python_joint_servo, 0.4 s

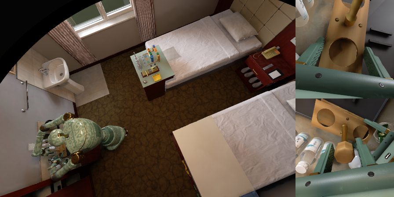R joints 97 6 -101 64 125 -97 52, 544 -18 211, 1 1 -100, -58 82 0, 44. L joints 88 18 -130 61 -21 44 -111, 546 45 80, -1 -70 -71, -100 1 0, 79. Torso joints 378. Base. Camera -853 424 1810, -3 -33 -94, -91 40 -11
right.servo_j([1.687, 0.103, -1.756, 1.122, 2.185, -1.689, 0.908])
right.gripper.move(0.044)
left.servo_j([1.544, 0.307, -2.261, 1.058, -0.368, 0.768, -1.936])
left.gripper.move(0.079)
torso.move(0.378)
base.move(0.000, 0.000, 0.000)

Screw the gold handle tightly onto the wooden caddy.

right.servo_j([1.596, 0.111, -1.593, 1.124, 2.093, -1.824, 0.053])
left.servo_j([1.543, 0.307, -2.260, 1.058, -0.368, 0.769, -1.937])
left.gripper.move(0.068)
